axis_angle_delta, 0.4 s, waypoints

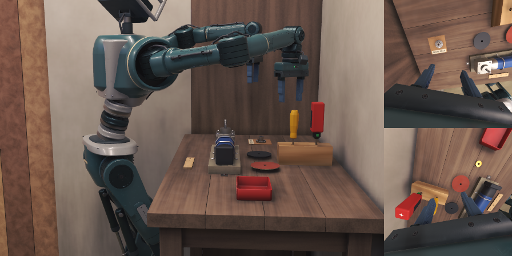R 472 -400 253, 0 1 -100, -100 -4 0, 62. L 568 -7 283, 0 0 -100, -78 -62 0, 62. Base. Camera -495 -1704 448, 41 89 -18, 91 -42 0

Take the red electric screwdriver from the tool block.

right position: 12.7 3.2 1.8; rotation: 0.01 -0.01 -1.00 25.4
left position: 0.0 0.0 0.0; rotation: -0.77 0.64 -0.03 0.1
base: 0.0 0.0 0.0
